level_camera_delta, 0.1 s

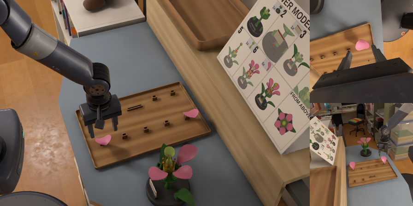R -158 986 814, -1 100 5, -92 1 -38, 62. Base. Camera 1098, 0 73 68, 100 0 0

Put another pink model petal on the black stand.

R496519502501501500500 B500500500
